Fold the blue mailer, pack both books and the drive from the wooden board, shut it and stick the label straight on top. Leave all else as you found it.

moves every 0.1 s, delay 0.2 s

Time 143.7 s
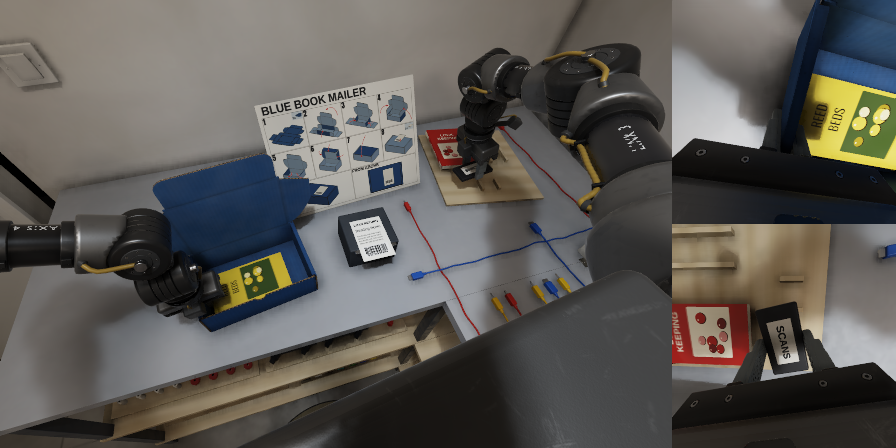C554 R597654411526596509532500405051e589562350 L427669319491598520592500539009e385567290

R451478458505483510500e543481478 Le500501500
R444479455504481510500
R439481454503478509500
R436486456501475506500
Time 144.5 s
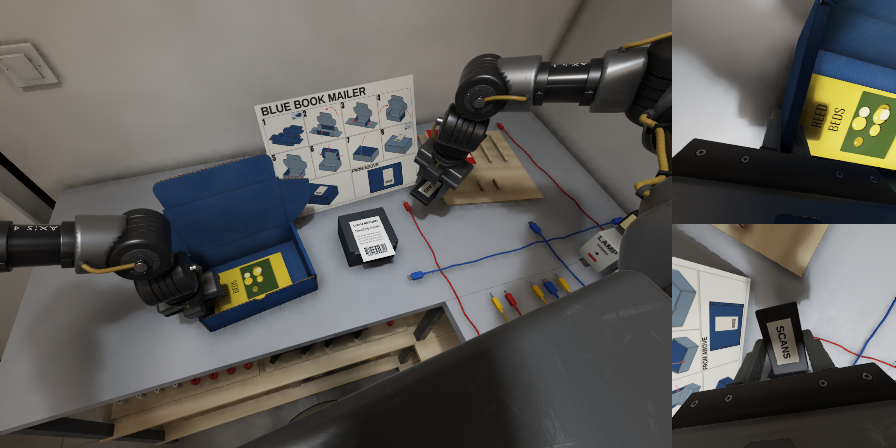C554 R558642382500597524572516433051e608552342 L427669319491598520592500540009e384567291

R426499462499469496500
R427500461499470496500e429498520
R429501461499470496500e426497515
R428500460499469495500e421493509
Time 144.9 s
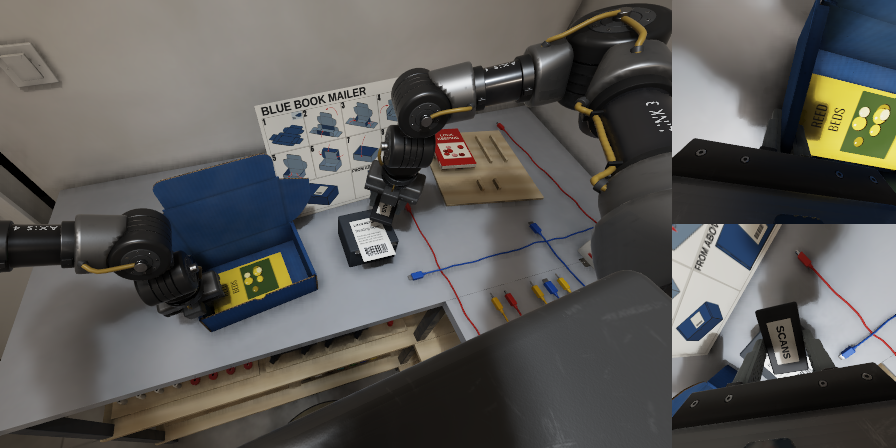C554 R526642365496598521596510472051e587550351 L427669319491598520592500540009e385567290

R429500459499469496500e421494503
R430501459499470496500e422495497
R432502461499472496500e424498491
R434511465500476497500
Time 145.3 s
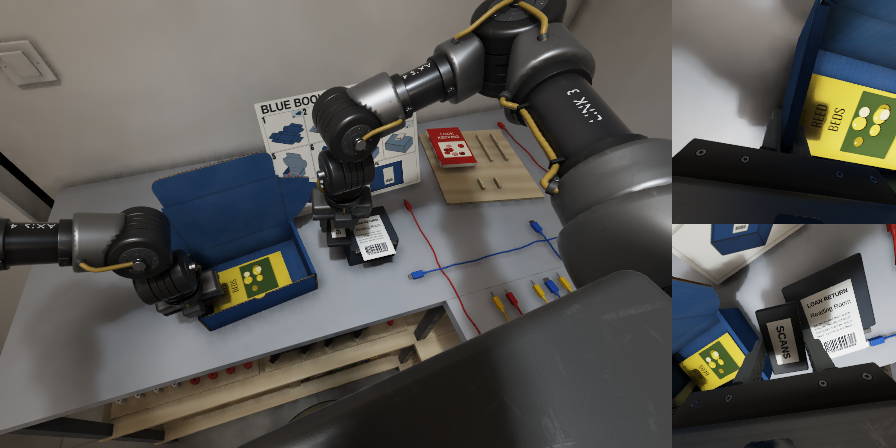C554 R498641350494598518599503513051e557548355 L427669319491598520592500540009e385566290

R439521476500486499500
R452533487500495500500
R471544494
R488546499
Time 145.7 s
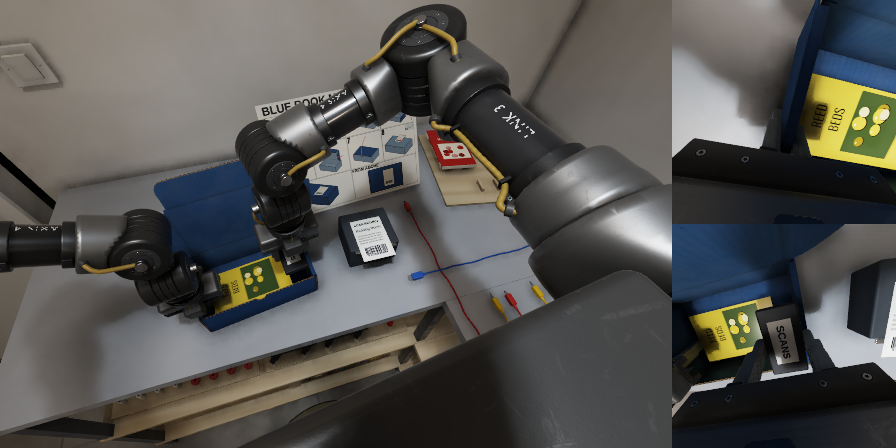C554 R473648338493599516592500539051e529551351 L428669319491598520592500540009e385567291

R498539501
R501525502500500501515
R502512501
R501504501500501500500
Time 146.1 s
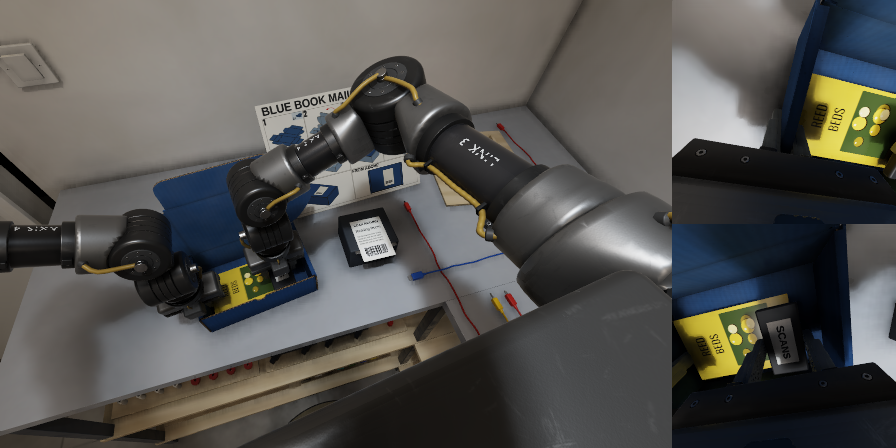C554 R468663337493599516592500540051e521565347 L427669319491598520592500540009e385567290

hold
R500492500
R500470500e500474503
R501451501501500500540e503460505
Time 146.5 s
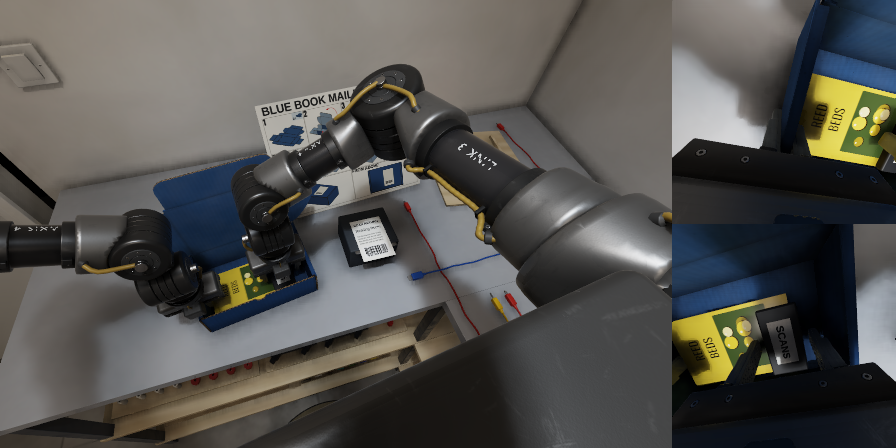C554 R468666337493599516592500539066e521567347 L427669319491598520592500540009e385567290

R504444504501501501540
R513450512501506504540
R530465530503515510537
R546479546505524515500
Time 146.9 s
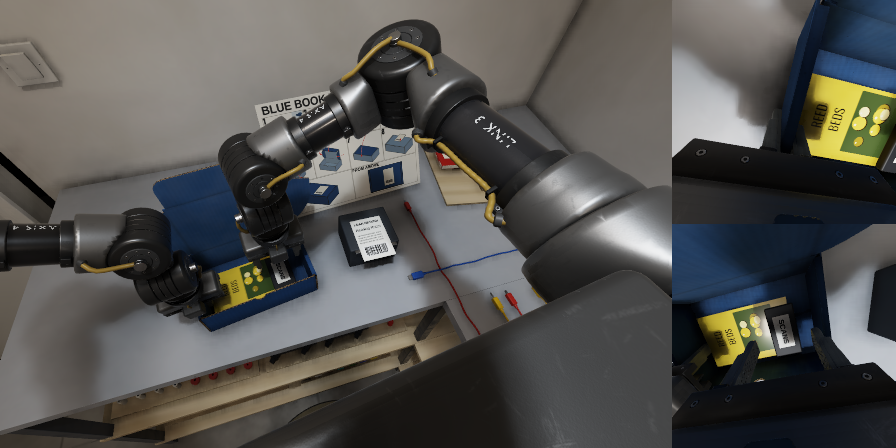C554 R469647338492598517592501538080e522555349 L428669319491598520592500539009e385566291

R555486555507528517500
R557488556507528517500e589500508
R557489554507527517500e587504501
R558490553507526517500e587506493
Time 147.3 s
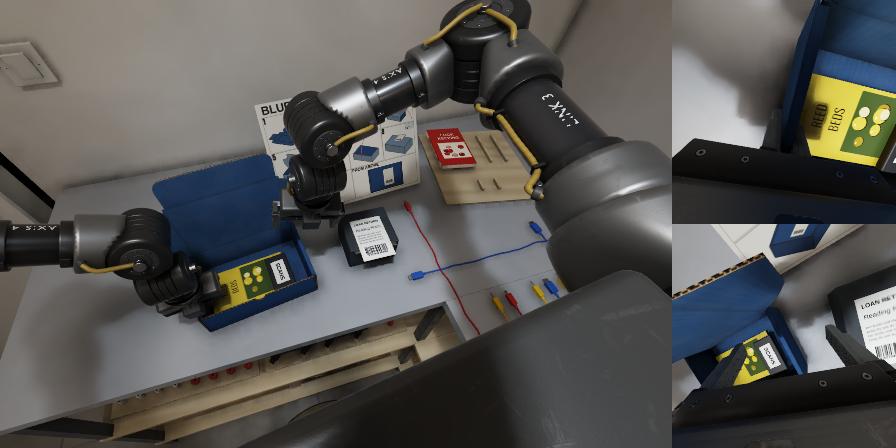C554 R486639355480594528598518509110e547549355 L427669319491598520592500539009e385566290

R560491553507525516500
R562492553506525516500
R563492552506524516500
R563492550506523515500e567511469
